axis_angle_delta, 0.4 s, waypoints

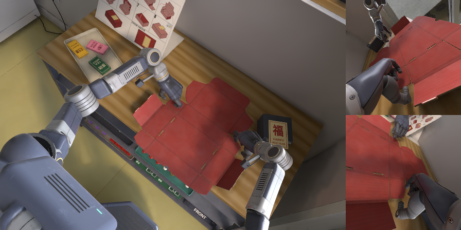R 641 -170 832, 1 4 -100, 44 90 5, 27, tips 16 18 107, 16 76 108, 6 44 74, -10 40 66, -21 39 59. L 608 172 833, 0 -5 -100, -6 100 -5, 27, tips 17 -18 107, 16 -76 108, 6 -44 74, -10 -40 66, -21 -39 59. Base. Camera 121 -151 1889, 38 23 -89, 65 -76 8

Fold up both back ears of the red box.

right position: 0.6 1.7 -1.8; gripper: 2.8; thumb: 0.0 0.0 0.0; index: 0.0 0.0 -0.1; middle: 0.0 0.0 0.0; little: 0.0 0.0 0.0
left position: 0.5 -1.4 -1.9; rotation: 0.20 -0.58 0.79 0.2; thumb: 0.0 0.0 0.0; index: 0.0 -0.2 0.0; middle: 0.0 0.0 0.0; ring: 0.0 0.0 0.0; little: 0.0 0.0 0.0
base: 0.0 0.0 0.0
